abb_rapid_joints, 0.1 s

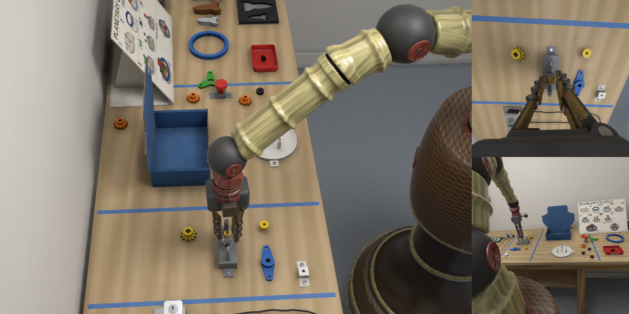R joints -40 44 22 61 0 53 -78, 597 473 891, 0 -1 -100, -88 -47 1, 25. Torso joints 246. Camera 334 1212 2105, 20 -61 -77, -94 -33 2
MoveAbsJ [-39.8,44.3,22.0,60.7,-0.1,53.0,-78.0], vmax, fine, tool0;
g_MoveTo 24.7;
Set_torso [246.4];

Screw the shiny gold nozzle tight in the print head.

MoveAbsJ [-39.7,44.4,21.9,60.6,0.3,53.1,-106.8], vmax, fine, tool0;
